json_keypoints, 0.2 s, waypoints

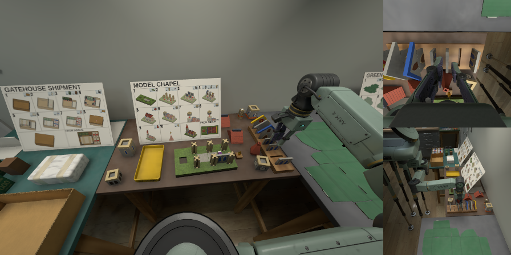R 572 -413 933, 0 0 -100, -100 0 0, 19. Base. Head -5 43. Camera 239 -7 1346, 73 -7 -68, -9 -100 0
{"arm": {"points": [571.4, -413.2, 1053.1, 591.5, -413.4, 933.2, 552.4, -413.5, 933.0]}, "base": [0.0, 0.0, 0.000], "head": [-0.089, 0.746]}

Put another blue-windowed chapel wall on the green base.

{"arm": {"points": [572.4, -413.3, 1037.1, 592.5, -413.5, 917.2, 553.4, -413.6, 917.0]}, "base": [-0.1, -0.1, 0.000]}
